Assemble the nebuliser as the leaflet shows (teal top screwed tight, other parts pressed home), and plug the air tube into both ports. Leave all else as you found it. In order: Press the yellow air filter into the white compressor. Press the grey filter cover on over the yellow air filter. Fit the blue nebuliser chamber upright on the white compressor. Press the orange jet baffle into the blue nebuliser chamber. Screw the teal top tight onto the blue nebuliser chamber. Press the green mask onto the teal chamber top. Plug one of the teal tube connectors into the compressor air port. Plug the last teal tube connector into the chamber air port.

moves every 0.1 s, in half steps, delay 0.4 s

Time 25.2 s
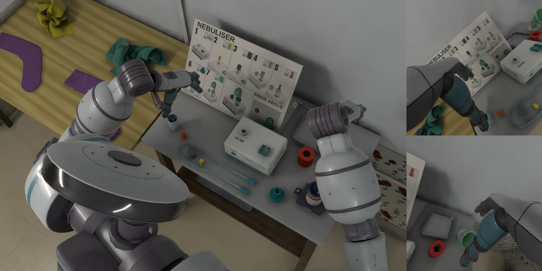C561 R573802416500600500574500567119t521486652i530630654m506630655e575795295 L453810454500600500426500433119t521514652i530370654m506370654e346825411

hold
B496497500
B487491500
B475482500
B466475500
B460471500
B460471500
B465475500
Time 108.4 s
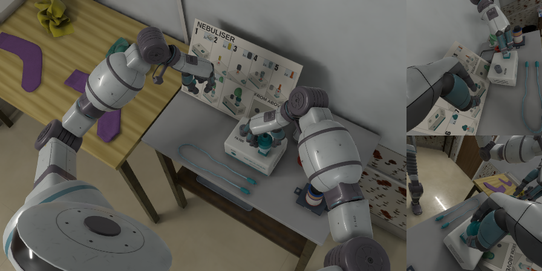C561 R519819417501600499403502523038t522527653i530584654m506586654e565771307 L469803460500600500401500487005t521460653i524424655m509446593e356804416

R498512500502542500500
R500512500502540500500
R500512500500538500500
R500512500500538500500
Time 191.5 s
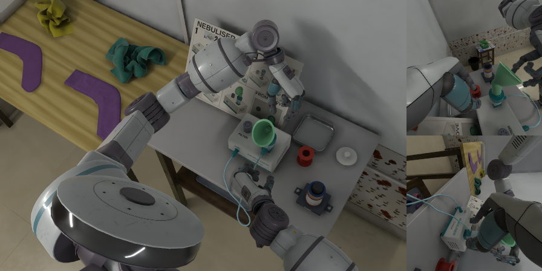C561 R514822391542560568418493556031t521523653i522593655m508555593e590783256 L532806436481594471417500555013t521466653i523418655m508446593e426802436

done
